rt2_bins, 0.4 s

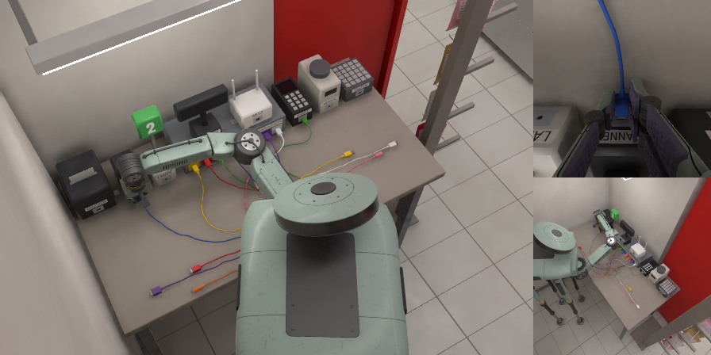R 435 566 45, 16 10 -98, -51 86 0, 16. Base. Camera -577 99 1771, 54 2 -84, 3 -100 -1

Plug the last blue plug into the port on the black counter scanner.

0 140 135 128 128 128 128 255 128 128 128
